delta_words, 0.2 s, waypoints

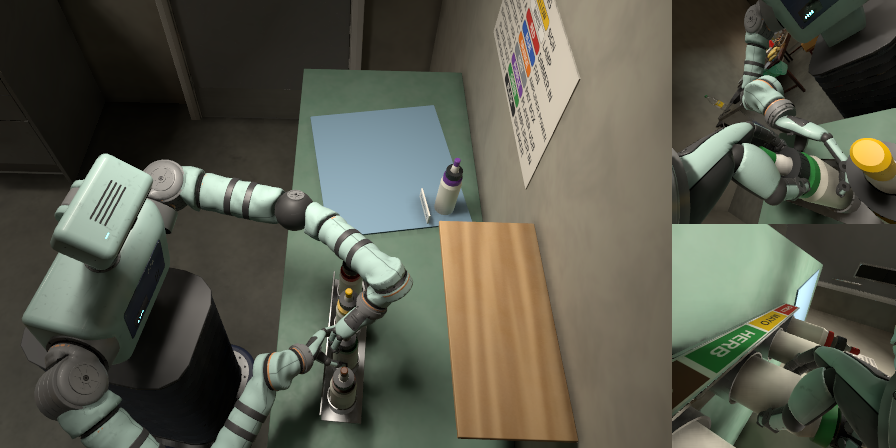R 24 1210 452, 85 53 -8, 9 0 100, 50, tips 13 9 105, 17 71 105, 3 71 106. L 27 1131 452, -1 100 0, 77 1 64, 36, tips 18 -15 104, 19 -64 105, 4 -63 105. Base. Camera 1306, 0 83 55, 100 0 0

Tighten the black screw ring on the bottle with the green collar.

R away 1 tipaway 0 close 15t500534491i501476495m501485497 L left 1 up 1 ccw 2 close 14t492466487i499518495m500516494 B499499500
